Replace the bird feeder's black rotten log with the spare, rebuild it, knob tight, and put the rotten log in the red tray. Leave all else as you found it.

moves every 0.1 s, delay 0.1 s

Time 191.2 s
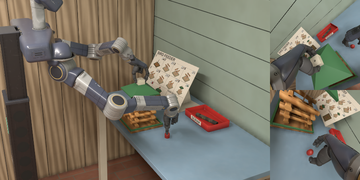C524 R545739674500600500511500599047t515516624i523577625m507578625r490540566l478539560e479676611 L509688716501600502409502459035t515479624i524429625m506429625r490458556l478458551e441663765

L498522501e495510503
L498522500e496509502
L498522500e495511501
L498522501e495512500
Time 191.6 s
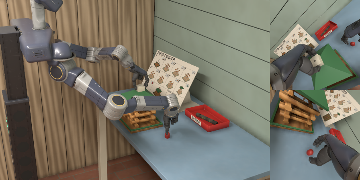C524 R545739674500600500511500599047t515516624i523577625m507578625r490540566l478539560e479676611 L508700716501600502409501459035t515479624i524429625m506429625r490458556l478458551e438669766

L499516501e496508501
L499511500
L499504500
hold
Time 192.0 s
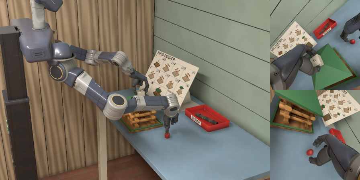C524 R545739674500600500511500599047t515516624i523577625m507578625r490540566l478539560e479676611 L509705716501600502409501459035t515479624i524429625m506429625r490458556l478458551e437671766

hold
L498499501
hold
hold
L497500502
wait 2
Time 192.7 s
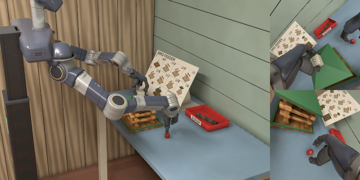C524 R545739674500600500511500599047t515516624i523577625m507578625r490540566l478539560e479676611 L508705716501600502409502459034t515479624i524429625m506429625r490458556l478458551e437672766

hold
R499505501t500505500i500496500m500495500 Lt500488498i499507499m500507498
R500512502 Lt500499500i500501500m500501500
R499516502t500505500i500496500 Lt500501500i500499500m500499500
R499516502t500504500i500496500m500495500 L498499501t500502500i500497500m500497500
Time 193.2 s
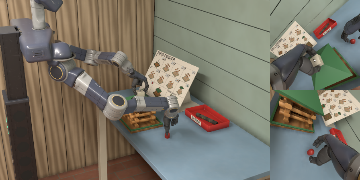C524 R545742675500600500511500599040t515519625i523574625m507574625r490540566l478539560e479677613 L508705716501600502409502459036t515479624i524429626m506429626r490458556l478458551e437672766

R499513501t500504500i500496500 L498492501t500503500i500496500m500496500
R499508501t500504500i500496500m500495500 L499483501t500507500i500493500m500492500r500501502l500501501
R498503501t500505500i500496500m500495500 L498472500t500510500i500490500m500489500r500501504l500501503
Rt500505500i500496500m500495500 L496466501l501502506
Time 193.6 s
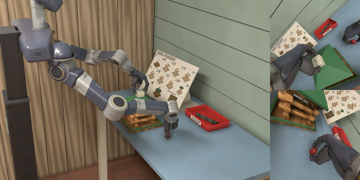C524 R545748675500600500510500599031t515524625i523570625m507569625r490540566l478539560e478679615 L508702717501600502409502459045t515483624i524424626m506424626r490458556l478458551e437671766

Rt500505500i500496500m500495500 L492470507500501500500t500504500r500501506l501501504e502486507
Rt500505500i500496500m500495500 L487478514500503500500m500499500r500501505e496491515
Rt499500500i500496500m499500500 L480489523499505500500r500501505l500500502e486501524
Ri500496500 L472499530499507501500r500500502e475510533
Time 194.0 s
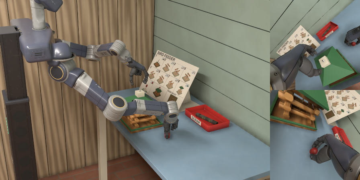C524 R545748675500600500511500599022t516528625i523565625m507565626r490540566l478539560e478680615 L505690719501600502408502460060t515491624i524416626m506415626r490460563l478460556e438665769

Rt500506499i500499500m500497499 L467505536500508501500r500500502
Rt502517495i499496498m500492497r500500498l500500498 L464506538500508500500l500500501
Rt502518495i499495498m500491497r500500497l501500497 L463506539500508500500l500500501
R499498500t502519494i499493497m499490496 L463507539500509501500e451515531
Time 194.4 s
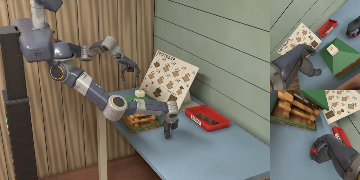C524 R545748675500600500511500599020t516530624i523563625m506565625r490540565l478539559e478680615 L490691736501600501404502473060t515491624i524416626m506415626r490460566l478460558e418674788

R499491500i499492498m499489496r500500497l501501497 L464507539500509501500e447514527
R498483501r500500497 L464507538499509501500l501501501e444515521
R496474502500498500500l500500498 L465506536499508501500e445514514
R494468505500495500500r500500497l500500498 L469505533500507501500e449512509
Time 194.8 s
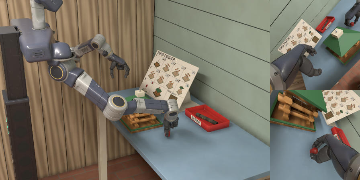C524 R545745675500600500511500599019t516530624i523563625m506564625r490540562l479540555e478679614 L476694751501600500401501484060t515491624i524416626m506415626r490460566l478460559e400679796

R490468510500489500500 L476504525500505500500
R486471515500484500500t501518494r500501497l500501498e510485505 L484503517500504500500
R485472517500482500500e511484508 L493501508
R484472517500482500500t501519494r500501498l500501498e510485510 L498500502
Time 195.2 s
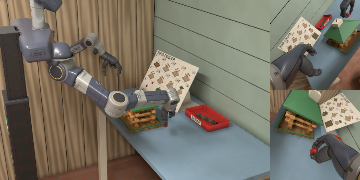C524 R541732680500600500495500600019t516530624i523563625m505564625r490540559l479540553e481673613 L466696762501600500400501493060t515491624i524416626m506415626r490460566l479461559e382683798

R483472517500482501500i499492497r500501498e510485512
R484471517500483501500t500518495l500501499
R484471517500483500500t500519494r499501499
R483471517501482500500t500518494i499493498r499502499
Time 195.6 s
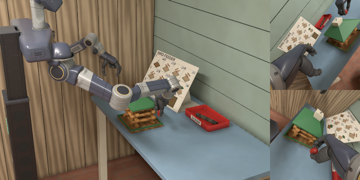C524 R534720687500600500469500595018t516530624i523563625m505564625r490542556l478541551e485666617 L465696763500600500400500493060t515491624i524416626m506415626r490460566l479461559e381683798

R483472517500482500500t501518494
R484472517500482500500t501519494i499493498
R484472517500482500500t501518495
R483472517500483501500e508482522
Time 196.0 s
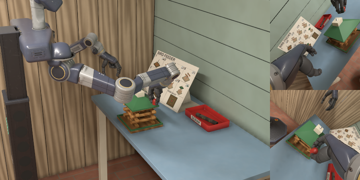C524 R527706696501600500441500581018t515530624i523563625m505564626r490543556l478542551e490659626 L465696763500600500400500493060t515491624i524416626m506415626r490460566l479461559e381683798

R483472517500483501500e507480523
R484472517500482500500
R483476518500482500500
R481481519500483500500
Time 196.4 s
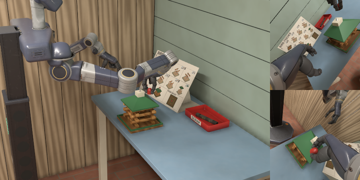C524 R520695703500600500424500565018t515530625i524563625m505564626r490543556l478542551e492653633 L465696763500600500400500493060t515491624i524416626m506415626r490460566l479461559e381683798

R479488522500483500500
R478495523500483500500
R482501518500486500500
R487506512500490500500
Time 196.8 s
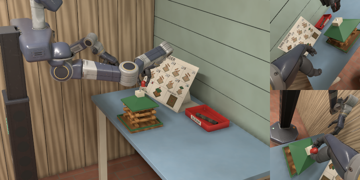C524 R511690713500600500408500540018t515530625i524563625m505564626r490543556l478542551e492650647 L465696763500600500400500493060t515491624i524416626m506415626r490460566l479461559e381683798

R492511506
R495513503500499500500e499503503
R497508500
R499502499
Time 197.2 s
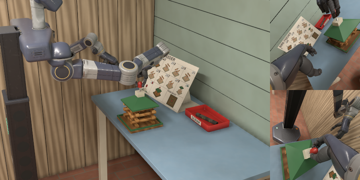C524 R508694716500600500406500534018t515530625i524563625m505564626r490543556l478542551e492651649 L465696763500600500400500493060t515491624i524416626m506415626r490460566l479461559e381683798

hold
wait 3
R499500498
L500499498
hold
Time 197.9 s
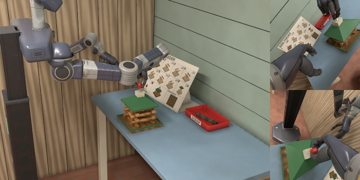C524 R508695716500600500406500534018t515530625i524563625m505564626r490543556l478542551e492651649 L465696763500600500400500493060t515491624i524416626m506415626r490460566l479461559e381683798

R499499498
hold
hold
R500502498
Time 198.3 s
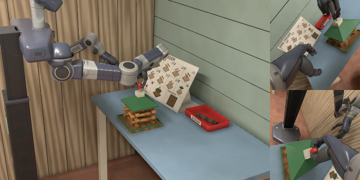C524 R508695716500600500406500534018t515530625i524563625m505564626r490543556l478542551e492651648 L466696763500600500400500493060t515491624i524416626m506415626r490460566l479461559e381683798

R501504497
R500504497
R499504498
R499504499
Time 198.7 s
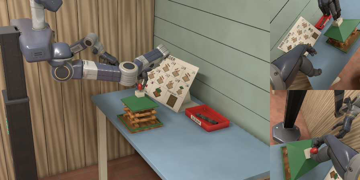C524 R509696715500600500406500534018t515530625i524563625m505564626r490543556l478542551e492652648 L466696763500600500400500493060t515491624i524416626m506415626r490460566l479461559e381683798

R499504499
R499504499
R499504499m500489495
hold
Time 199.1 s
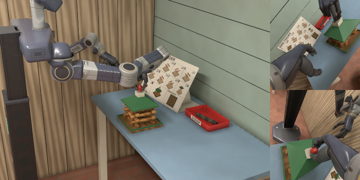C524 R509698715500600500406500534018t515530625i524563625m505564626r490543556l478542551e491653648 L465696763500600500400500493060t515491624i524416626m506415626r490460566l479461559e381683798

R499500498500503500500
R499500498500516500500
R499500498500532500500t502518494
R499500498500544500500t502520493i499492498m500487495e497513453
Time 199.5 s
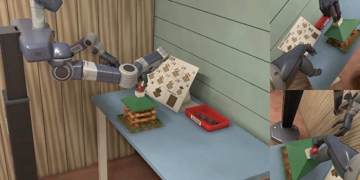C524 R508699715500600500413500549018t515530625i524562625m506564625r490543556l478542551e491656640 L465696763500600500400500493060t515491624i524416626m506415626r490460566l479461559e381683798

R499500498500550500500t503523492i498491497m500486494
R499500499500552500500t503525491i498489497m500485494e491508452
R499500499500552500500i498489496m500484493
R499500499500549500500
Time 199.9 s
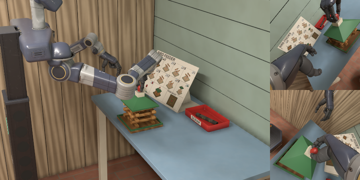C524 R508699716500600499469500595018t515531624i523563625m506565625r490543556l478542551e488659620 L465696763500600500400500493060t515491624i524416626m506415626r490460566l479461559e381683798

R499500499500545500500
R499500498500543500500
R499500498500542499500
R499500499500542499500
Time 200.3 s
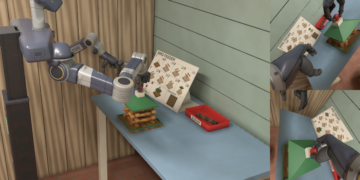C524 R508699716499600500528500596018t515531624i524562625m507565625r490543556l478542551e487657614 L466696763500600500400500493060t515491624i524416626m506415626r490460566l479461559e382683798

R499500499500544500500
R500500499500546500500
R500500499499548500500
R500500499499551500500e509497547
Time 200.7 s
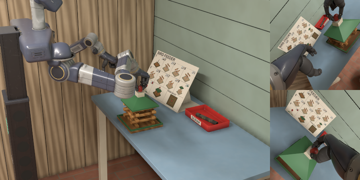C524 R508699716500600501586500551018t516531624i524562625m507565625r490543556l478542551e490654625 L466696763500600500400500493060t515491624i524416626m506415626r490460566l479461559e382683798

R500500499499553500500t502524491m498485493
R500500499499553500500t502521492i498491497m498486494e501502556
R500500498499552500500t502518494i499493498m499488495e499490552
R500501498499552500500t502519494e498472546
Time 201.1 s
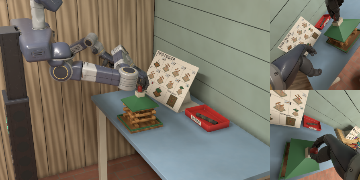C524 R508699716500600500597500475018t516530624i523562625m506564625r490543556l478542551e491652648 L465696763500600500400500493060t515491624i524416626m506415626r490460566l479461559e381683798

R499500498500549500500e496467540
R499500498500543500500t501523492i498491497m499487495e494472533
R500500498500528500500t501525491i498490497m499486494e494482522 Le498497499
R499500498500511500500
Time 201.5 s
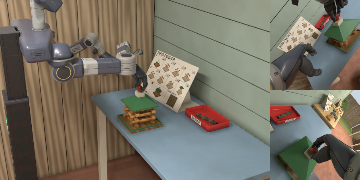C524 R509699716500600500563500423018t517530624i524562625m506564625r490543556l478542551e490642660 L466696763500600500400500493060t515491624i524416626m506415626r490460566l479461559e382683798

hold
hold
Rt501523492i498491497m500487495
Rt500511497i499496499m500494498
Rt500499500i500501500m499500500e499496501
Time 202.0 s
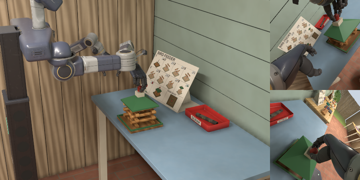C524 R509699716500600500555500416018t517530624i524562625m506564625r490543556l478542551e489640662 L466696763500600500400500493060t515491624i524416626m506415626r490460566l479461559e381683798

Rt500498500i500502500m499502500 Le503500501
Rt500498500i500503500m500503500
Rt500497500i500504500m500504500
Rt499494500i500506500m500506500r500499502l500499501
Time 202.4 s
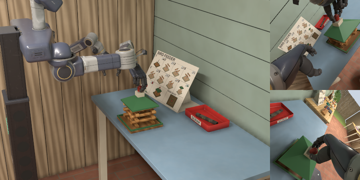C524 R509699716500600500555500417024t517527625i524565625m506566625r490543556l478542551e489638662 L465696763500600500400500493060t515491624i524416626m506415626r490460566l479461559e381683798

R500499499t498495500m500504500r500498506l501498505
Rt498497500r500499504l500499503
Rr501497504l501499505
Rr500498504l501499504
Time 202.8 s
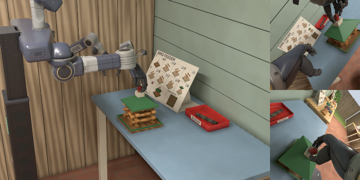C524 R509699716500600500555500417034t515522625i524571625m506571625r490542560l478540555e489638662 L465696763500600500400500493060t515491624i524416626m506415626r490460566l479461559e381683798

hold
Rr500500502l500499502
R499499500500488500500r500500502l500500501e500483495
R499499500500472500500l500500501e500466486
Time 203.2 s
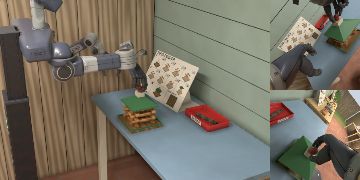C524 R509699716500600500556500417034t515522625i524571625m506571625r490539564l479539559e489638662 L465696763500600500400500493060t515491624i524416626m506415626r490460566l479461559e381683798

R499499498500460500500e501467476
R499500497500452500500r500501501
R499499497501449500500
R499499498501448500500
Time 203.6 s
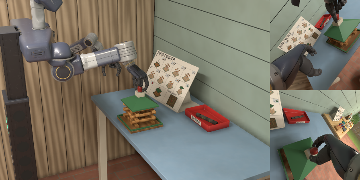C524 R508699716500600500595500469034t515522625i524571625m506571625r490540566l478539560e490625647 L465696763501600500400501493060t515491624i524416626m506415626r490460566l479461559e381683798

R499499499501448500500
R499499500501449500500e497500450
R499499499501452500500
R499499499501456500500e494504463
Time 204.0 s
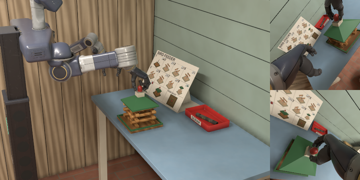C524 R508699716500600499590500545034t515522625i524571625m506571625r490540566l479539560e489625626 L466696763500600500400500493060t515491624i524416626m506415626r490460566l479461559e381683798

R499499499501460500500
R501499499501464500500
R502499500501467500500
R501498500501467500500
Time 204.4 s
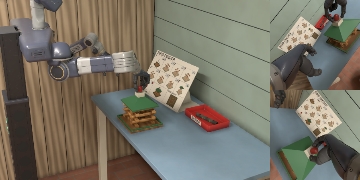C524 R508699716500600500550500587034t515522625i524571625m506571625r490540566l479539560e488630616 L465696763500600500400500493060t515491624i524416626m506415626r490460566l479461559e381683798

R500499499501465500500
R500500498500464500500
R499500499500462500500
R499500500500456500500
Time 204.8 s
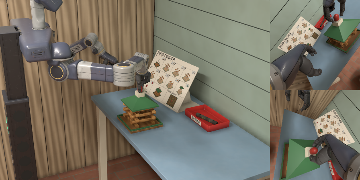C524 R509699715500600500507500600034t515522625i524571625m506571625r490540566l479539560e489641615 L466696763500600500400500493060t515491624i524416626m506415626r490460566l479461559e381683798

R500500500500451499500e508518536
R499500500500449499500 L499500500
R499499500500449499500e507498553
R499499499500453500500
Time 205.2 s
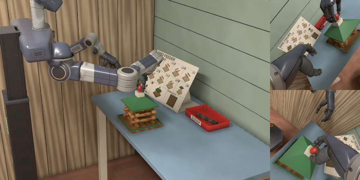C524 R509699715500600500440500580034t515522625i524571625m506571625r490540566l479539560e492650629 L466696763500600500400500493060t515491624i524416626m506415626r490460566l479461559e381683798

R500499499499461500500
R499499499499477499500
R499499499
hold
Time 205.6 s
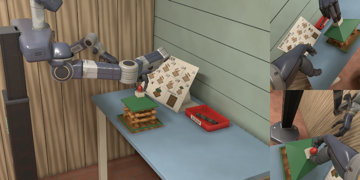C524 R508699716499600501407499536034t515522625i524571625m506571625r490540566l479539560e492648647 L466696763500600500400500493060t515491624i524416626m506415626r490460566l479461559e381683798

hold
R500500499500500500500
hold
Rt500506500i500496500m500495500
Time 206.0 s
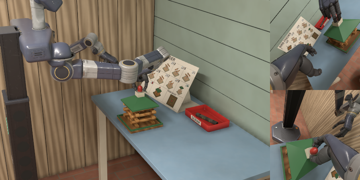C524 R509699715500600500407500536034t515522625i524571625m506571625r490540566l479539560e492648647 L465696763500600500400500493060t515491624i524416626m506415626r490460566l479461559e381683798

R498499499
R498498499499500499500t500506500i500496500m500495500
Rt500505500i500496500m500495500
Rt500505500i500496500m500495500
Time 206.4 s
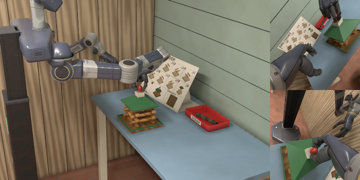C524 R509699716500600500407500536024t515527625i524567625m506566625r490540566l479539560e492648647 L465696763500600500400500493060t515491624i524416626m506415626r490460566l479461559e381683798

R499500499t500500499i500496500m500500499
Ri500496500m500501499
Rt500508498i500499500m500496499
Rt501518495i499495498m500491497r500500497l500500498
Rt501518496l501500497
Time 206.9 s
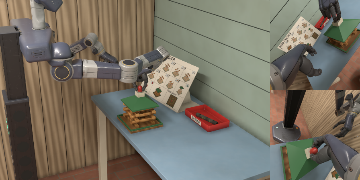C524 R509699716500600499407501535020t515529624i524563625m506565625r490540565l478539559e492648647 L465696763500600500400500493060t515491624i524416626m506415626r490460566l479461559e381683798

R499499499501508500500t501519495i499493498m500490497r500500497
R499499499501524500500t502519494i499492497m500489496r500500497l501501497e502502473
R499499499500539500500r500500497
R499500499500548500500i498492498r500500497l500500498e497502450
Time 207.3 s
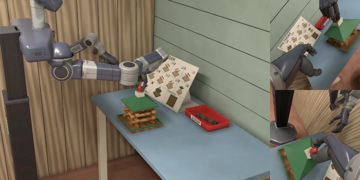C524 R509699715500600499423501564019t516531624i524563625m507565626r490540561l479540555e492649636 L466696763500600500400500493060t515491624i524416626m506415626r490460566l479461559e381683798

R499499499500550500500t501520494i498492498r500500497l500500498
R499499499500550499500t501522492i498491497m499487495l500500498
R500499499501548499500t502526491i498488496m499485494r500501497l500501498e492479465
R500499499501542500500l500501498e494467478
